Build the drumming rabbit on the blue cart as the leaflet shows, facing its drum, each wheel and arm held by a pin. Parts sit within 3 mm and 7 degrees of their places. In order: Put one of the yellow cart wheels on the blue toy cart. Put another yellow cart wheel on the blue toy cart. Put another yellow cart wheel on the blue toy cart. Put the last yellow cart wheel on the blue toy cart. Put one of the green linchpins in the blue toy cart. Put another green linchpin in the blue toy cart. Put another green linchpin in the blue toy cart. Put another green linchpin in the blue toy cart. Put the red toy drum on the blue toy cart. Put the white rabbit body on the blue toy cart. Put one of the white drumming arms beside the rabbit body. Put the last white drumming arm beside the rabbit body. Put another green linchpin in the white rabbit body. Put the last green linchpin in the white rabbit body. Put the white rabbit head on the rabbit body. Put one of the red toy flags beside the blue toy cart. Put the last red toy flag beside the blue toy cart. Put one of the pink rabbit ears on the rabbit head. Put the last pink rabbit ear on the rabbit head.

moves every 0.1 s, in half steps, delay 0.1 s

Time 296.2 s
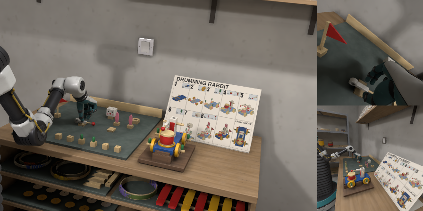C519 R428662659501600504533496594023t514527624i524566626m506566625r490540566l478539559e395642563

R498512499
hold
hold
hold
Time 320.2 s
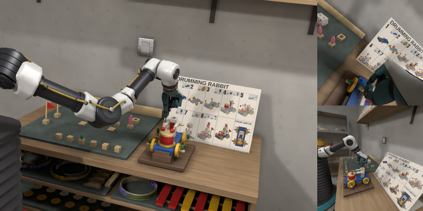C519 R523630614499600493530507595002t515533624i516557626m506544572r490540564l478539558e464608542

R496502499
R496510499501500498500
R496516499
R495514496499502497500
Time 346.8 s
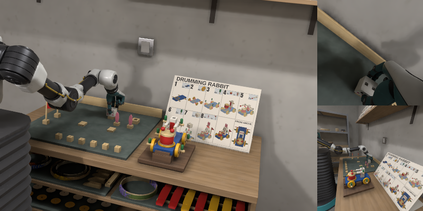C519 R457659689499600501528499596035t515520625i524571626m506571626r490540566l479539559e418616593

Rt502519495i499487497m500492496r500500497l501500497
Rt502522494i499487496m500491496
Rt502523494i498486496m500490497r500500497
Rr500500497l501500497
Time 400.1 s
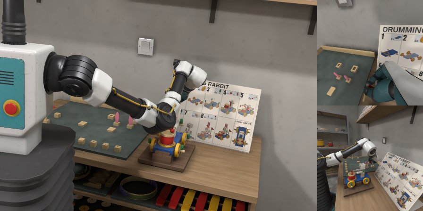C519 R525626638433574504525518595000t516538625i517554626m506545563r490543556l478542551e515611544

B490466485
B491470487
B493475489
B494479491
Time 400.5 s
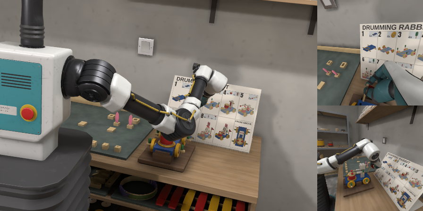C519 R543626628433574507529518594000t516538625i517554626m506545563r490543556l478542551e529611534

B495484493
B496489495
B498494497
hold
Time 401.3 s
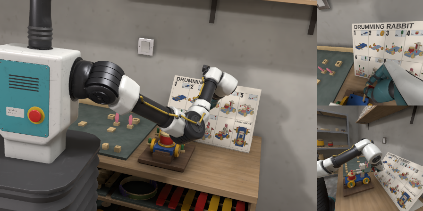C519 R549626624433574508531518594000t516538625i517554626m506545563r490543556l478542551e535611530

R497510497500498500500
R494522500502496501500
R492520499502496501500
hold
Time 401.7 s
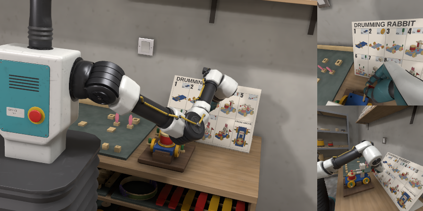C519 R549630624433574507529517594000t516538625i517554626m506545563r490543556l478542551e534612530

hold
hold
hold
R498500499501498498500
R498504499
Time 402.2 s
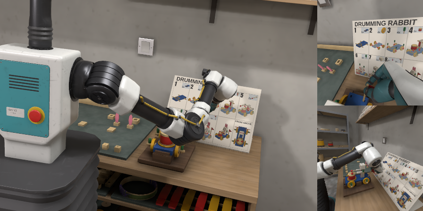C519 R549630624433574507528517594000t516538625i517554626m506545563r490543556l478542551e534612530

R496506499
R497504497
R501500498
R502498501
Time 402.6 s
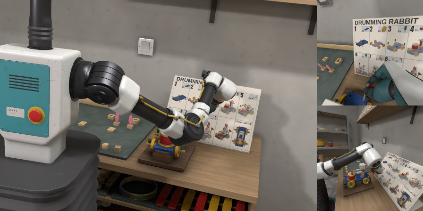C519 R549631624433574507528517595000t516538625i517554626m506545563r490543556l478542551e534612530

hold
R498498499501498498500
R495496496502498494500
R491494495505500491500
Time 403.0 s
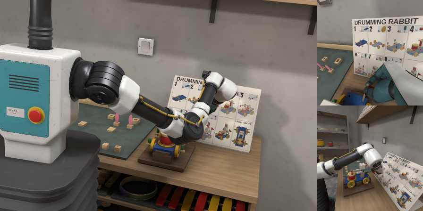C519 R549632624434575506527516595000t516538625i517554626m506545563r490543556l478542551e533612531

R490494492505500491500
R488494492505500491500
R487494493505500491500
R489496494505500491500
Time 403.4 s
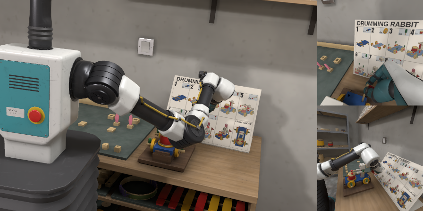C519 R548631623439579509528511595000t516538625i517554626m506545563r490543556l478542551e534614526

R489496494505500493500
R489496494505500493500
R487494493505500491500
R487494493505500491500t500510497
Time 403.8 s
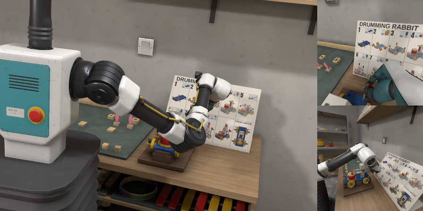C519 R546631622443582512529506596000t516538625i517554626m506545563r490543556l478542551e535615523

R487496493505500491500
R489496494505500493500
R491496495502500494500
hold
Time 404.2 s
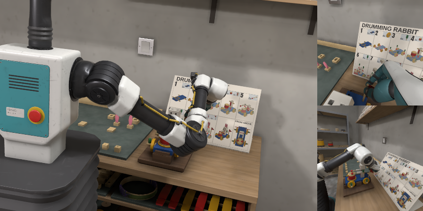C519 R545631622447584514529502596000t516538625i517554626m506545563r490543556l478542551e535616520

hold
hold
R495498496503500497500
R491498495505500493500
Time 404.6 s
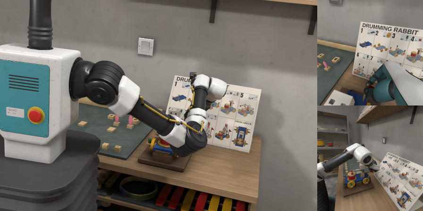C519 R545631622448584515529501596000t516538625i517554626m506545563r490543556l478542551e536616519

R489500494503500491500
R487500493503500491500
R487500493505500491500
R489502494505498491500
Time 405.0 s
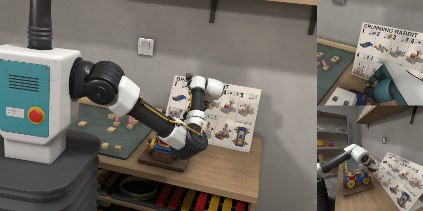C519 R543632621453587517529497596000t516538625i517554626m506545563r490543556l478542551e536617516

R491500495506498489500
R489500494503500491500
R491502495503500492500
R492504497502500494500
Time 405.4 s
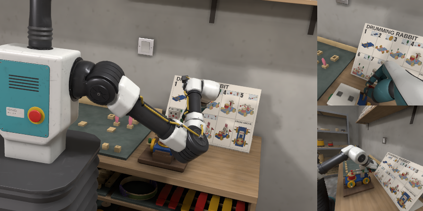C519 R542633620459589519528492596000t515538625i517554626m506545563r490543556l478542551e536618513

hold
R496500499
hold
hold
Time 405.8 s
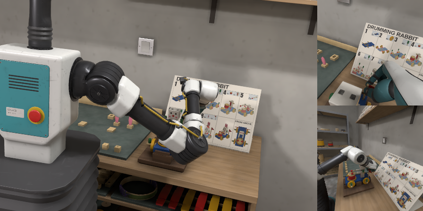C519 R542633620460589520528491596000t515538625i517554626m506545563r490543556l478542551e536619512

hold
Rt501505498i500495498
Rt500499500i500499500
Rt500498500i500502500
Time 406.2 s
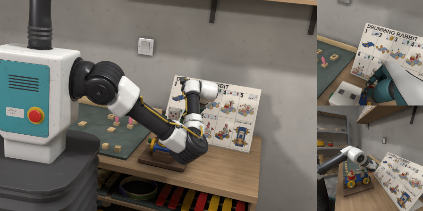C519 R542634620460589520528491596000t516538625i516555626m506545563r490543556l478542551e536619512

Rt500496500i500504500
Rt500492500i499511500m500499503r500499502l500499501
Rt500493499i498514499m500499507r500496504l501497503
Rt500497500i499509499m500498507r500499505l501498505
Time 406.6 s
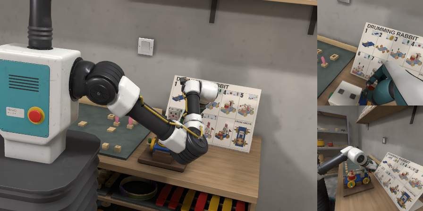C519 R542634620460589520528492596008t515531625i516563627m506544566r490542557l478540552e536619512

Rt500501500i500500499m500500504r500499503
Rm500500502r500501505l500500502
Rm500500502l500501503
Ri500498500m500500502
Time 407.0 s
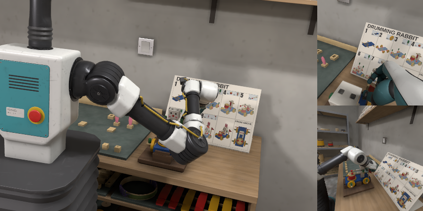C519 R542634620460589520528491596007t515531625i516563626m506543570r490541563l478539556e536619512

Rm500500502r500500502l500500503
Rm500500502
Rm500500502r500499501
Rm500500502r500499501
R498492499
R498474499
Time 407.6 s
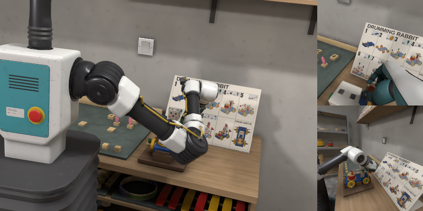C519 R542634620460589520528491596006t515531625i516562626m506543574r490540566l478539559e536619512

R497450497
R495426496501496498500
R494416492503490497500
R495430485506480494500
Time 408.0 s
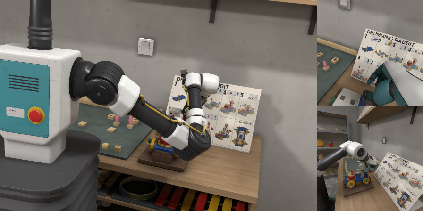C519 R541622619460590519525490596006t515531625i516562626m506543574r490540566l478539559e539613514

R493454478510470491500
R492468476513464488500
R492470476513464488500
R492470476513464488500
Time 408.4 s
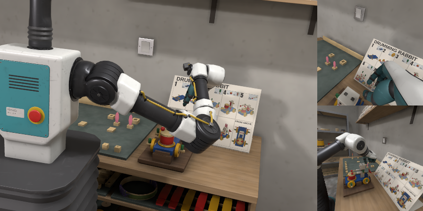C519 R540614614463591518500481598006t515531625i516562626m506543574r490540566l478539559e544605509

R492470476512462490500
R492470474512462490500
R492468474513462488500
R492470476513464488500
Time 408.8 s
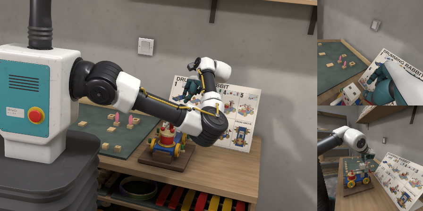C519 R540609610466593516476475594006t515531625i516562626m506543574r490540566l478539559e548597506

R490470475513464488500
R490470473513462488500
R490470473513462488500
R492470476510462489500
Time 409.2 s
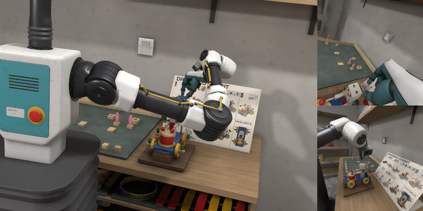C519 R538604605470594517452470582006t515531625i516562626m506543574r490540566l478539559e549592505

R492470476510462489500
R490470475512462490500
R490470473513462488500
R490472473513464488500
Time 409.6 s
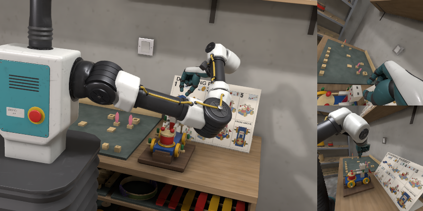C519 R537599601473595517430468564006t515531625i516562626m506543574r490540566l478539559e549592508

R490476473511464487500
R492484474511464487500
R490492473511462487500
R492502476512462490500
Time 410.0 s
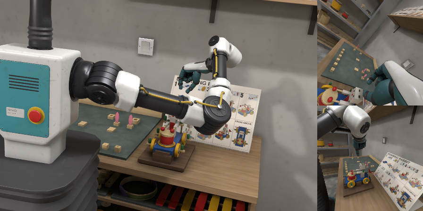C519 R536596596477595519414471542006t515531625i516562626m506543574r490540566l478539559e549591511

R490510473512462490500
R490520473511462487500
R491528471511464487500
R492536474511464487500
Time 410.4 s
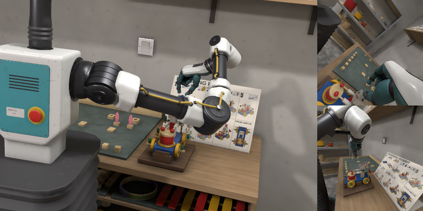C519 R535600591480595522404476516006t515531625i516562626m506543574r490540566l478539559e549592511

R492540474513464488500
R490542473513462488500
R490540473510464489500
R493534478510468491500
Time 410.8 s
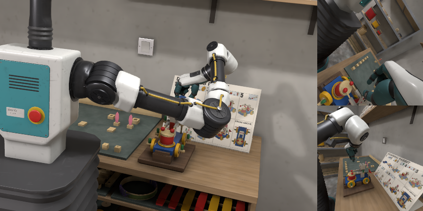C519 R534609586482595525402484490006t515531625i516562626m506543574r490540566l478539559e549593509

R493526483507476492500
R495514490
hold
R498496499500500500500
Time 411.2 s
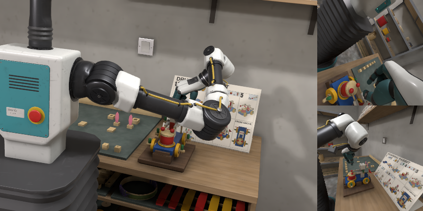C519 R534613584482595526403487479006t515531625i516562626m506543574r490540566l478539559e549594508

R498496499
hold
B500500502
B501500508
B502500517
B504501526
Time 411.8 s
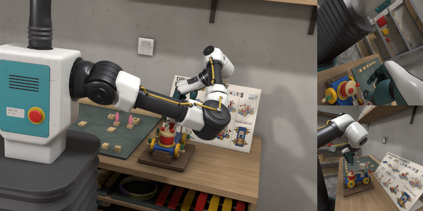C519 R532613586482595526403487478006t515531625i516562626m506543574r490540566l478539559e549594511

B505501535
B506502544
B507502552
B507502558
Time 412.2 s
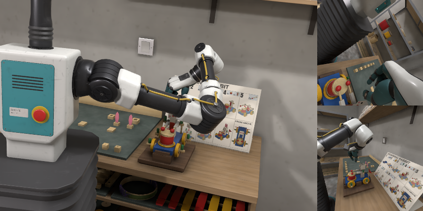C519 R522613599479595524406487467006t515531625i516562626m506543574r490540566l478539559e546594529

B508502565
B509502570
B510502576
B511503580
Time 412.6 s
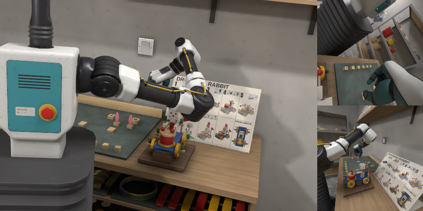C519 R501613620475595519414487450006t515531625i516562626m506543574r490540566l478539559e537594556

B511503583
B511503585
B511503585
B511503585
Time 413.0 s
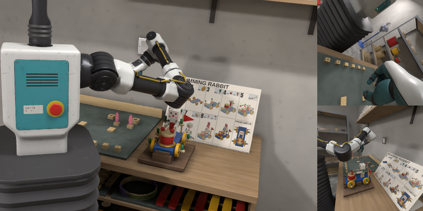C519 R468613640471595512429487431006t515531625i516562626m506543574r490540566l478539559e519594587

B511503583
B511503581
B510503578
B509503574
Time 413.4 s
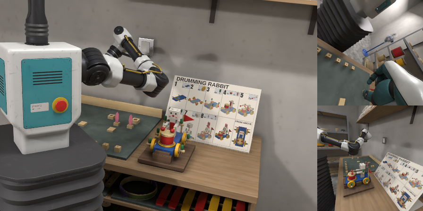C519 R433613651469595505448487416006t515531625i516562626m506543574r490540566l478539559e495594612

B509502569
B508502563
B507502555
B506502548
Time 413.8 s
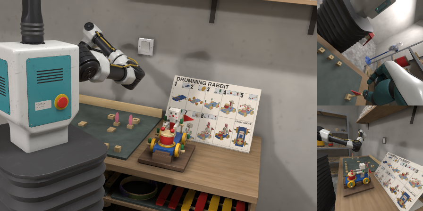C519 R402613654468595499465487407006t515531625i516562626m506543574r490540566l478539559e473594626

B506501540
B505501532
B503501523
B501500514
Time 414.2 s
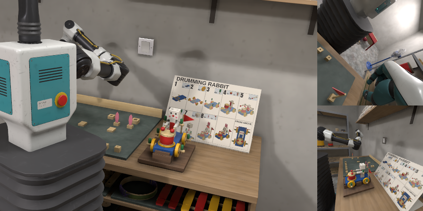C519 R385613652469595495476487404006t515531625i516562626m506543574r490540566l478539559e460594632

hold
hold
hold
hold
